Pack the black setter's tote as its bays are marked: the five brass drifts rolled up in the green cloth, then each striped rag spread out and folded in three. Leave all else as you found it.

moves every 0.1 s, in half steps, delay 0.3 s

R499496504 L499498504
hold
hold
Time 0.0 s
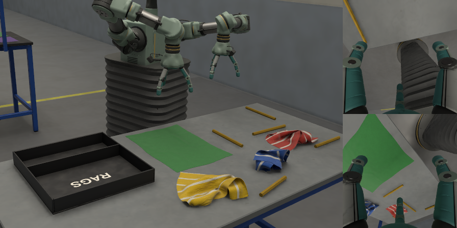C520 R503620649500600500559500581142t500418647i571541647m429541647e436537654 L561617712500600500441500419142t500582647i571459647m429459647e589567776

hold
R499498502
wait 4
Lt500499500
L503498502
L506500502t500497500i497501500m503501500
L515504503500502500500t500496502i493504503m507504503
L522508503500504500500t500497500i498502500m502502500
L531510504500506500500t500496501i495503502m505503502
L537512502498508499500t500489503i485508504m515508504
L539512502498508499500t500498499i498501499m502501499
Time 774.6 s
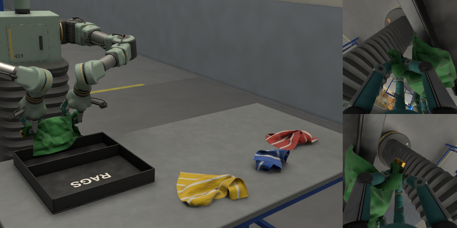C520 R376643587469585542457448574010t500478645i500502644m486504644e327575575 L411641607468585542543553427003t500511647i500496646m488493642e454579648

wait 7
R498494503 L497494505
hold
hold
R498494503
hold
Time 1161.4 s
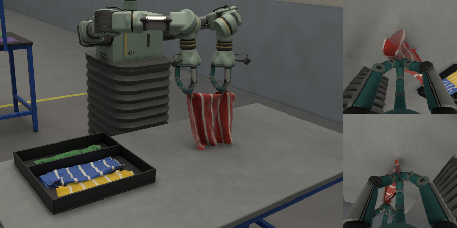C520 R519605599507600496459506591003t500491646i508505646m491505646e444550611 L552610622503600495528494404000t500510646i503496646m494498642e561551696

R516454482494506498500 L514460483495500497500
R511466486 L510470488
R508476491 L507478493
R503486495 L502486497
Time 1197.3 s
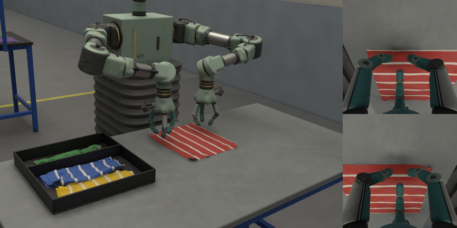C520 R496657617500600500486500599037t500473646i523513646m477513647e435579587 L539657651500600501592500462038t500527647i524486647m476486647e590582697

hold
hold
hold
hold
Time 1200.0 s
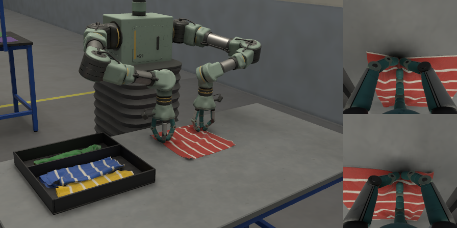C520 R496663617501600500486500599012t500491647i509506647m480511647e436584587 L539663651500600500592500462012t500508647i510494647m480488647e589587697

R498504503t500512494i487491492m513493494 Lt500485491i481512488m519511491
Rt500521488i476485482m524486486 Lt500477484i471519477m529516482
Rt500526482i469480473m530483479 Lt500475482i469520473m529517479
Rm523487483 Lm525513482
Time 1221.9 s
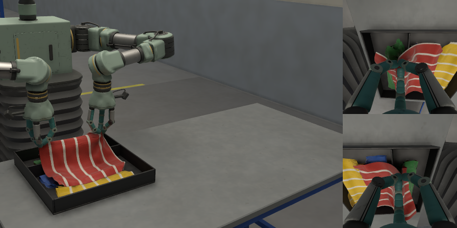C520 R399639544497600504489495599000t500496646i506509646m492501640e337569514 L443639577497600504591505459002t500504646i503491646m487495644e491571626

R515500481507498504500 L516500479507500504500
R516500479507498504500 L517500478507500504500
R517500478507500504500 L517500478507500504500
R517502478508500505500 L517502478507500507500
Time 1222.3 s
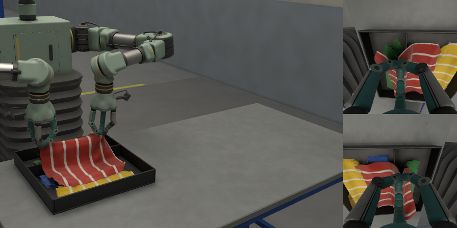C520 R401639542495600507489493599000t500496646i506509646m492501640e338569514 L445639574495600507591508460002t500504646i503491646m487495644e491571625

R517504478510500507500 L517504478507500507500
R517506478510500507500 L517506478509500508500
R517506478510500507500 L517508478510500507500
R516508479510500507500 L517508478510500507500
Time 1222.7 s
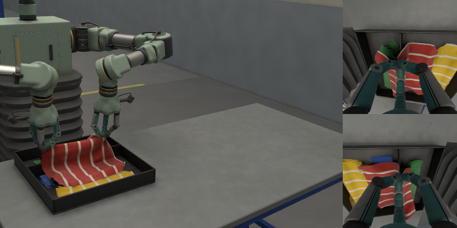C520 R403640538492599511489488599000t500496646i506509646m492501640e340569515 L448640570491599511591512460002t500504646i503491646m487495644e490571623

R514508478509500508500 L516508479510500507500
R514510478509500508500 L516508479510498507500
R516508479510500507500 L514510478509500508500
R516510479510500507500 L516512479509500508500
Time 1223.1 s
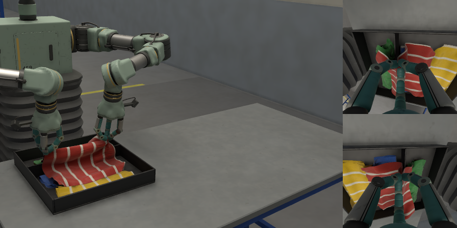C520 R406641534488598517490482598000t500496646i506508646m492501640e344570515 L451641567487598517590518461002t500504646i503491646m487495644e488572620

R516510479510500507500 L516512479509500508500
R516512479507500507500 L516512479510500507500
R516512479507500507500 L515512481510500507500
R515514481509500508500 L515512481510500507500
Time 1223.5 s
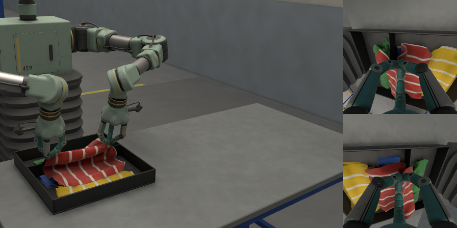C520 R409643531484596523491475597000t500496646i506508646m492501640e348572516 L453643563483596523590525463002t500504646i503491646m487495644e485573616

R513514480510500507500 L515514481510500507500
R513516480510500507500 L513514480510500507500
R513514480510500507500 L515516481510500507500
R515516481507500507500 L514516483508500505500
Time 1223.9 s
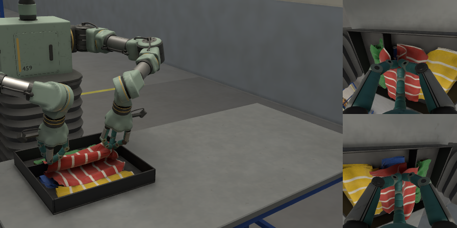C520 R412646527479594528492469595000t500496646i506508646m492501640e356574519 L456646559479593529588531465002t500504646i503491646m487495644e481575610

R514516483507500507500 L514516483508500505500
R514516483508500505500 L514516483508500505500
R513516484508500505500 L514516483508500505500
R510516485507500504500 L511516483506500506500
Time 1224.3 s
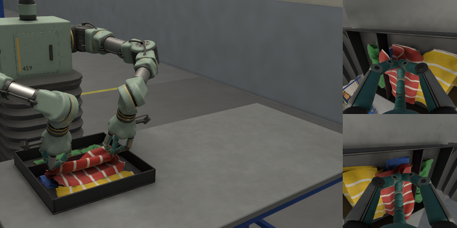C520 R414649523475591533494464593000t500496646i506508646m492501640e362576522 L459649556475591534587536467002t500504646i503491646m487495644e476577605

R509512487507500504500 L509514487504500505500
R505508492 L505510492505500503500
R505504496
L500500500
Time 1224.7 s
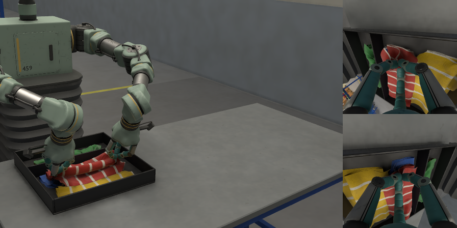C520 R416652520473589538495460591000t500496646i506508646m492501640e370579526 L461652553472588538586541468002t500504646i503491646m487495644e469581599

L498498503500500500500
L497498505
hold
hold
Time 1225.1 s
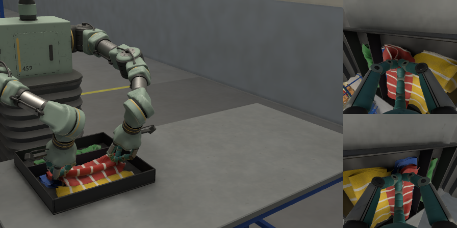C520 R417653519472588539495459591000t500496646i506508646m492501640e373581528 L462653551471587539585542469002t500504646i503491646m487495644e465582596

hold
hold
R494498506502500501500 L496498509
hold
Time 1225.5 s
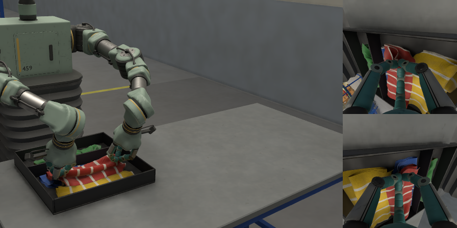C520 R417653519472588539495459591000t500496646i506508646m492501640e373581528 L462653551471587539585542469002t500504646i503491646m487495644e465582596

L496496509
L497496508
hold
hold
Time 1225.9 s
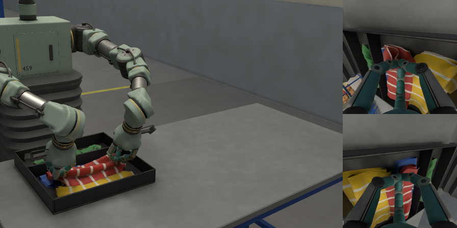C520 R417653519472588539495458591000t500496646i506508646m492501640e373581528 L462653552471588539585542469002t500504646i503491646m487495644e466582596

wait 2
R498498503 L499498504
R500498500498500499500 L501498503
R501500498 L501500498
R502500497497498498500 L502500497498500499500
R503502495 L503502495497500498500
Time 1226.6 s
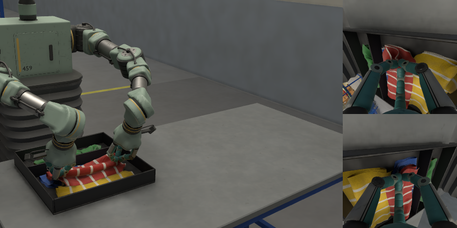C520 R417653519472588539495458591000t500496646i506508646m492501640e373581528 L462653552471588539585542469002t500504646i503491646m487495644e466582597

R503502492497500498500 L505502496
R504502493 L505502496497500498500
R502500494496500499500 L503500495
R502500497 L502500497
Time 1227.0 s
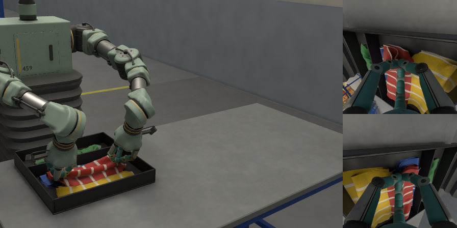C520 R418653518472588538495459591000t500496646i506508646m492501640e374582529 L463653550472588538585541469002t500504646i503491646m487495644e464583595

L501498498498500499500
R497498501498500499500 L499498502
R496498502
hold
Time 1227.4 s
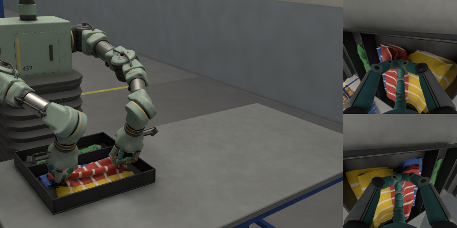C520 R420654516473589537495461592000t500496646i506508646m492501640e377583531 L464654549472589537586540468002t500504646i503491646m487495644e461584593

hold
hold
hold
hold
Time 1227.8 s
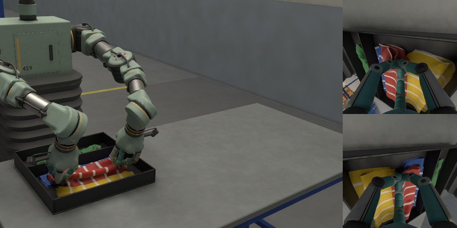C520 R420654515473589536494461592000t500496646i506508646m492501640e378583531 L464654548473589537586540468002t500504646i503491646m487495644e460585592

R495496508 L495496511
hold
R493496507 L495494511
hold
L495496508
hold
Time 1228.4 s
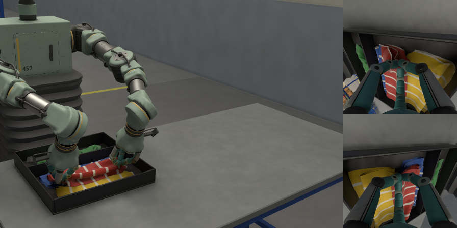C520 R420654516473589536494461592000t500496646i506508646m492501640e377583531 L464654548473589537586540468002t500504646i503491646m487495644e461585593

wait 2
Rt500523484i472479475m519493488 Li474522475
Rt500517488i478482482m515495492 L495496508498500499500t500483489i480518483m521509488
R496496507t500503497i492491494m505500501 Lt500497496i495510494m511504497
Rt500493501i503497500m498504506 L497494508t500507500i506504500m504499502
R497494505498500499500t500491500i506498500m496506506 L497494508498500499500t500509500i509502501m501497503
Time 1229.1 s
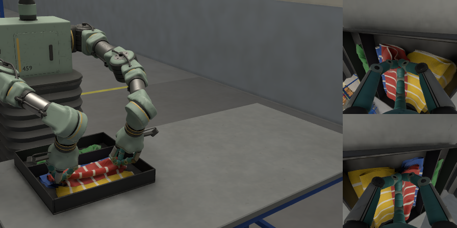C520 R420654516473589536494461592000t500496646i506508646m492501641e377583531 L464654548473589537586540468002t500504646i503491646m487495644e461584593

Rt500492500i506499500m495508506 Lt500508500i509501501m502495502
R495494504t500494500i506500500m495507503 L496494507498500499500t500507500i507498501m499496501
Ri503502500m497503500 Lt500503500i503498500m498498500
R497494505499500497500t500497500i503502500m497502499 L497494505498500499500t500502500i502498500m497499500
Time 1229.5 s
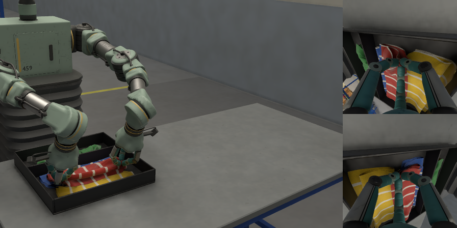C520 R420654516473589536494462592007t500488646i510506646m490504646e377582531 L464654548473589536586539467008t500512646i510494646m488494646e463583594

Ri501502500m498500499
R497494505t500497500i503502500m497501500 L497496505497500498500t500503500i503498500m496499500
R496494507498500499500i502502500 L497496505i502498500
Rt500496500i503502500m497502500 Lt500504500i503497500m496498500
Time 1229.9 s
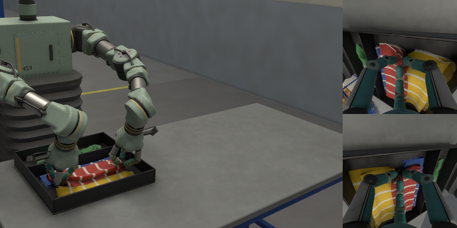C520 R420654515474590535494462592017t500483647i514508646m486509647e376582530 L464654548473590535586539467016t500517646i514492647m487492647e463583594

R497494505 L496494507498500499500
R496494502498502499500t500497500i503502500m497502500 L497494505t500503500i503498500m497498500
R496488502495502497500 L498488503496500495500
R497482501492500495500t500498500i502501500m498501500 L501482503493500493500t500502500i502499500m498499500
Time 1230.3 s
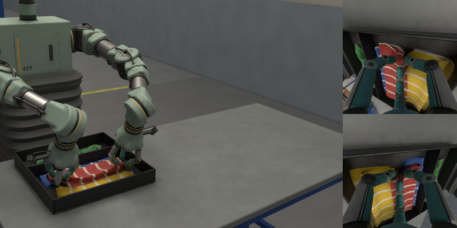C520 R420653516474590535494462592022t500480647i517509646m484509647e375581529 L464653548474590534587537467022t500519646i517490647m483491647e464582595

R498470499488500490500 L502470501488500490500
R501462498484500487500 L501460498484500487500
R500454500481500485500 L499454502480500487500
R498450503481500485500i501501500m499501500 L497450505480500487500t500501500i501500500
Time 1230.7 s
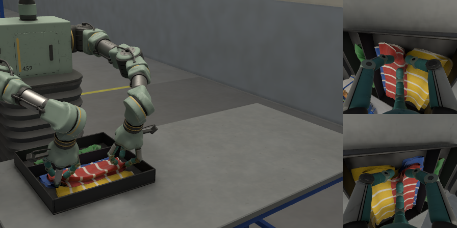C520 R420652515476591533494465593029t500477647i519511646m481511647e373580528 L464652548476591533587535466029t500522646i519489647m481489647e466581596

R495450508483500486500 L495450508482500488500
R492450512483500486500 L493450510482500488500
R492452512484500487500 L491452511484500487500
R492452512484500487500 L491452513484500487500
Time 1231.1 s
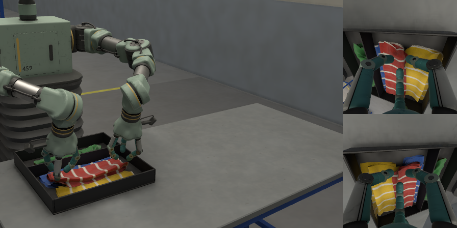C520 R421646514482595524491474596030t500476647i520511647m480512647e366573523 L465646547483596524589525463030t500523646i520488647m480489647e474574603

R491452511484500487500 L490452512484500487500
R491452511483500489500t500499500i501500500m499500500 L492452512483500489500m499499500
R492456512483500489500 L492456512485500490500
R493462510487500491500 L493460510487500491500
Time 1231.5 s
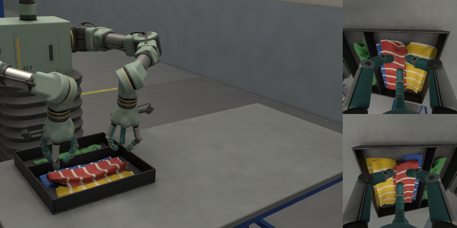C520 R420639515490598515490484598031t500476647i521512647m479512647e358567520 L464639548490598515591515461031t500524646i521488647m480489647e479568609

R495470508491500492500 L495472508490500493500
R497478505494500494500 L497480505493500496500
L498488503
R498492503498500499500
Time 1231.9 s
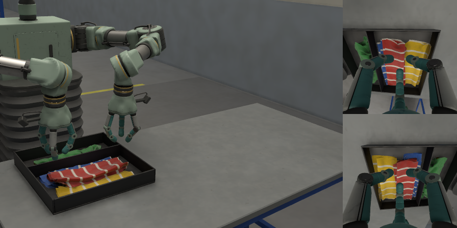C520 R419631517496600505489495599033t500476647i521512647m479512647e351562518 L463631549496600505591505460032t500524646i521488647m479488647e483563615

L498496503498500499500
hold
hold
hold
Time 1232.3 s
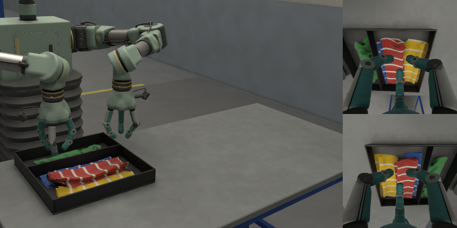C520 R419629517498600503489497599033t500476647i521512647m479512647e350561518 L463630549498600503592503460032t500524646i521488647m479488647e484562615

hold
hold
R499498502 L499498502
R500498500 L501498498
R503498499 L502498497
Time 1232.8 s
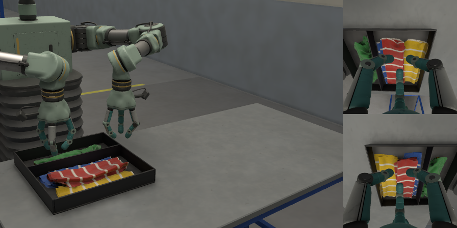C520 R419629517498600503489497599033t500476647i521512647m479512647e350561518 L463629549498600502592503460032t500524646i521488647m479488647e484562616

hold
hold
R499498502
hold
hold
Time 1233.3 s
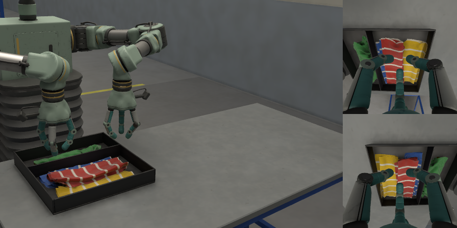C520 R419629516498600503489497599033t500476647i521512647m479512647e350561518 L463630549498600502592503460032t500524646i521488647m479488647e483562615

R496496502t500499500 L498496503t500501501i501499500m499500500
R495494504t500497500i502502500m498501500 L498494506t500503501i503498500m497499500
R491488506 L498488511t500503500
R487482508498500499500t500497500i503502500m497502500 L497482515t500503500i503498500m497498500
R485476509t500496500i504502500m496502500 L497476519t500504500i504498500m497498500
R482474510 L497472522498500499500m497498500
R479472510498500499500t500495500i505502500m495503500 L497470522t500505500i505497500m496497500
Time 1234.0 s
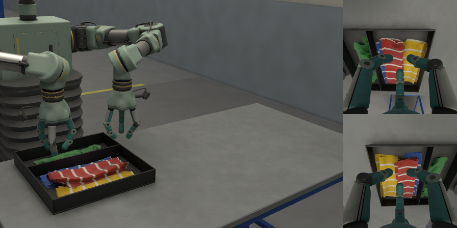C520 R419629517498600503489497599037t500473647i523514647m477513647e349560518 L463629549498600502592503460037t500527647i523487647m477487647e484561616

R479470510i503502500m497502500 L496470524i503498500m497498500
R479470510498500499500t500495500i505503500m495503500 L496472524t500506500i505497500m495497500
R479472510i503502500m497502500 L497472522499500497500t500503500i503499500m497498500
R478472512498500499500t500495500i505503500m495503500 L497470522t500505500i505497500m495497500
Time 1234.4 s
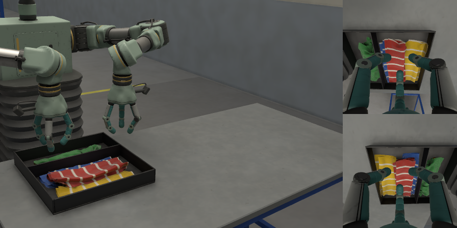C520 R416625518499600502489498599047t500468647i527516647m473516647e346557517 L463625552499600502592502460047t500531647i527484647m473484647e485558619

R478472512i503502500m497502500 L496470524i503498500m497498500
R478472512498500499500t500495500i505503500m495503500 L495472526498500499500t500506500i505497500m495497500
R478472512i503502500m497502500 L495474526t500503500i503498500m497499500
R477474514498500499500t500494500i505503500m495503500 L495476526t500506500i505497500m495497500
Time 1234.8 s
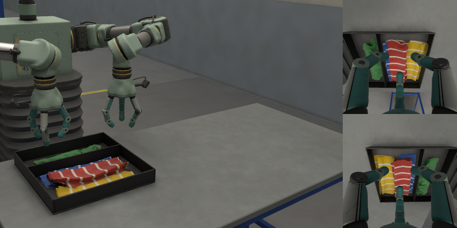C520 R413621519499600501489498599056t500464647i531518647m469518647e343555517 L463621555499600501592501460055t500536647i531482647m469482647e486556621

R479476515t500497500i503502500m497502500 L495476526t500503500i503498500m497498500
R477478514t500494500i506503500m494503500 L497478527t500506500i506497500m494497500
R477480514t500497500i503502500m497502500 L495478526t500503500i503498500m497498500
R477480514t500494500i506503500m494503500 L494482527t500506500i506497500m494497500
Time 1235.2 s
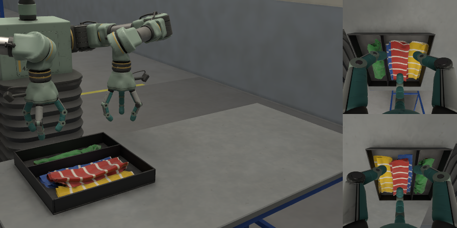C520 R410617521500600501489499599066t500459647i536521647m464521647e340553517 L462617559500600500592500460066t500541647i536479647m465480647e488554625

R477482516t500497500i503502500m497502500 L494482527t500503500i503498500m497498500
R477484516t500493500i506503500m494503500 L493484529t500507500i506497500m494496500
R477484516t500496500i503502500m497502500 L491484528t500504500i503498500m497498500
R476486515t500493500i506503500m494503500 L491484528t500507500i506497500m494497500
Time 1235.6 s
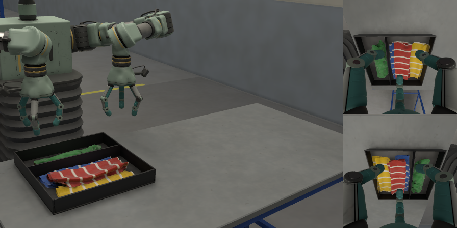C520 R406614523500600500489500599077t500453647i540523647m460523647e336551517 L462614563500600500592500460077t500547647i540477647m460477647e489552628

R476486515t500497500i503502500m497502500 L491484528t500504500i503498500m496498500
R475486517t500494500i506503500m494503500 L493486529t500506500i506497500m494497500
R475486517i504502500m496502500 L490486530i504498500
R475486517t500494500i506503500m494504500 L492486531t500506500i506496500m495497500
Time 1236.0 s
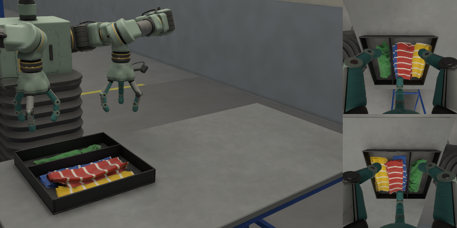C520 R403612525500600500489500599091t500446647i546527647m454527647e332549517 L461611568500600500592500460091t500554647i546473647m454473647e490550632

R475486517t500497500i503502500m497502500 L492486531t500503500i503498500
R476486518t500494500i505503500m495503500 L493486529t500506500i505497500m495497500
R476484518t500497500i502502500m498501500 L491486528t500503500i502499500m497498500
R476486518t500494500i506504500m494503500 L491486528t500506500i506497500m494497500
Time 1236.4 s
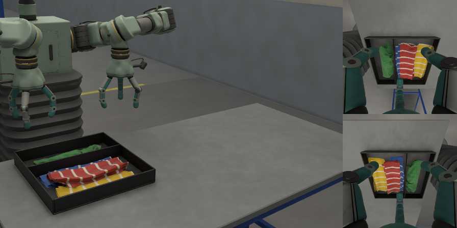C520 R399610527500600500489500599104t500440647i552530647m448530647e328548517 L460610572500600500592500460104t500560647i552470647m448470647e492549635

R475486517t500498500i503502500m497502500 L491486528t500502499i503498499m497498499
R475486517t500494500i506503500m494504500 L491486528t500506499i506496499m495497499
R475486517t500497500i502501500m497502500 L493486529t500503500i503498500m498498500
R475486517t500493499i505503499m494503499 L493486529t500507500i506497500m494497500
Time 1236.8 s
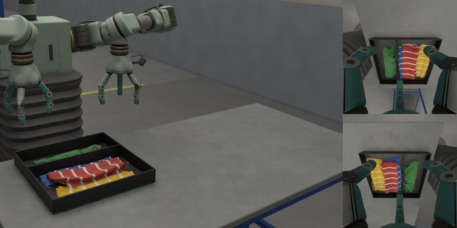C520 R395608530500600500489500599114t500435647i556533647m444532647e325547517 L458608577500600500592500460114t500566647i556468647m443467647e492548639

R475486517t500497499i503502499m498501499 L492486531t500501500i501499500m498499500
R476486518t500494500i506504500m494503500 L490486530t500506500i505497500m494497500
R477486516t500498500i502501500m498501500 L490486530t500502500i502499500m498499500
R476486515t500494500i506503500m494503500 L493486529t500507500i506497500m494496500
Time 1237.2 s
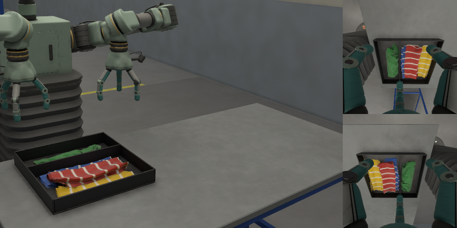C520 R391606532500600500489500599123t500430647i560535647m440535647e322546517 L458606580500600500592500460124t500570647i561465647m440465647e493547641

R476486515t500498500i502501500m498501500 L493486529t500502500i502499500m498499500
R477486516t500494500i505503500m495503500 L493486526t500506500i505497500m495497500
R480488516t500498500i502501500m499501500 L492488523t500502500i502499500m498499500
R483490511t500496500i503502500m497502500 L495490518t500504500i503498500m497498500
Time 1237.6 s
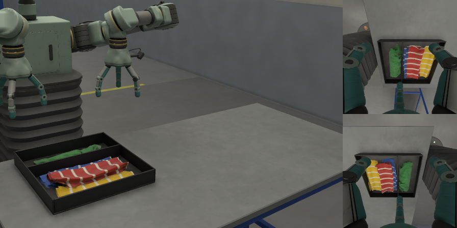C520 R388604535500600500489500599134t500425646i565538647m435537647e319546518 L456604585500600500592500460135t500575647i565462647m435462647e494546644

R487494508 L496492514i502499500
hold
hold
hold
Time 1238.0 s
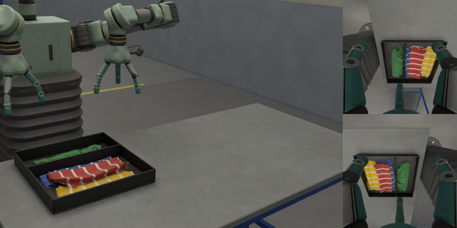C520 R385602537500600500489500599142t500420646i570540647m431540647e317545518 L456602589500600500592500460142t500580646i570460646m430460647e494546647

hold
hold
hold
hold
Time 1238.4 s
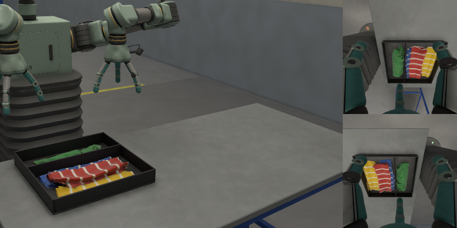C520 R384602537500600500489500599142t500418646i571541647m429541647e316545518 L455602589500600500592500460142t500582646i571459646m429459647e494545647

hold
hold
hold
hold
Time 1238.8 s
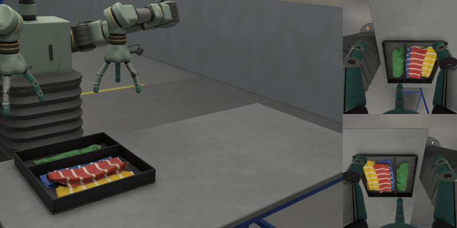C520 R384602537500600500489500599142t500418646i571541647m429541647e316545518 L455602589500600501592500460142t500582646i571459646m429459647e494545647

hold
hold
hold
hold
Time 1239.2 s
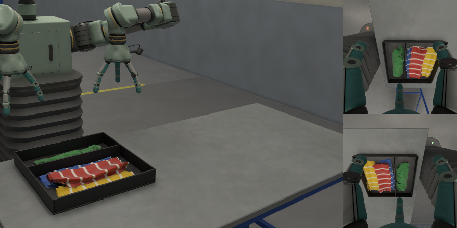C520 R384602537500600500489500599142t500418646i571541647m429541647e316545518 L455602589500600501592500460142t500582646i571459646m429459647e494545647

done
